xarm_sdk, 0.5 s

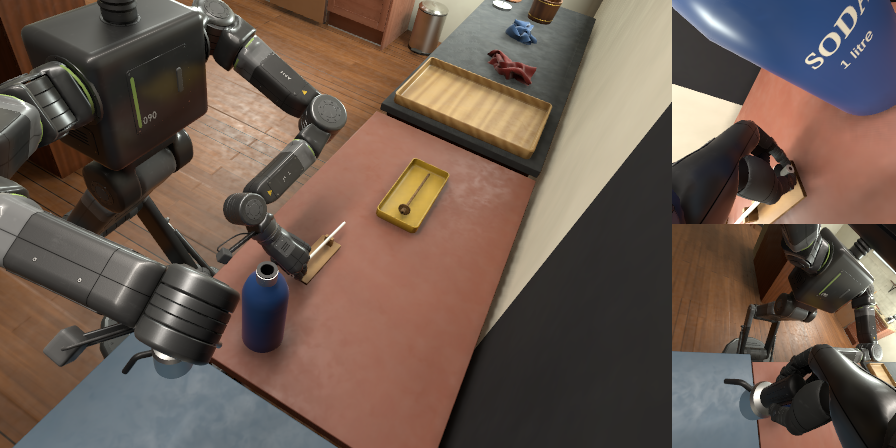R 433 -379 365, 0 0 -100, -80 60 0, 23, tips 16 27 124, 22 67 126, 4 64 126, -13 59 121, -28 60 110. L 412 3 43, 3 34 -94, -100 9 0, 1, tips 15 -35 124, 16 -58 125, 6 -45 63, -10 -42 56, -22 -42 51. Base. Camera 692 -581 918, -22 65 -72, 87 47 15
right.set_servo_cartesian([433.1, -379.0, 364.7, 179.9, 0.2, -126.8])
right.set_gripper_position(206)
right.move_thumb(15.6, 27.0, 124.4)
right.move_index(21.5, 67.0, 125.8)
right.move_middle(4.2, 63.5, 125.7)
right.move_ring(-12.8, 58.6, 121.2)
right.move_little(-28.0, 60.0, 109.6)
left.set_servo_cartesian([412.2, 2.7, 43.5, -179.8, 20.0, -94.9])
left.set_gripper_position(13)
left.move_thumb(15.2, -35.4, 124.3)
left.move_index(15.7, -58.4, 125.4)
left.move_middle(6.2, -45.3, 62.8)
left.move_ring(-10.0, -42.1, 56.1)
left.move_little(-21.9, -41.8, 50.7)
base.move(0.0, 0.0, 0.0)

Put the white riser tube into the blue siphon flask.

right.set_servo_cartesian([432.9, -379.1, 365.4, 179.9, 0.2, -126.8])
right.set_gripper_position(74)
right.move_thumb(16.6, 40.2, 121.4)
right.move_index(20.3, 57.6, 123.3)
right.move_middle(4.1, 61.0, 124.7)
right.move_ring(-12.8, 58.5, 121.3)
left.set_servo_cartesian([412.8, 2.8, 111.7, -181.4, 14.8, -96.7])
left.set_gripper_position(5)
left.move_thumb(16.3, -49.0, 119.2)
left.move_index(17.9, -44.4, 120.4)
left.move_middle(6.2, -45.4, 62.7)
left.move_ring(-10.5, -41.6, 56.9)
left.move_little(-21.3, -41.3, 51.0)
base.move(0.0, 0.1, 0.0)
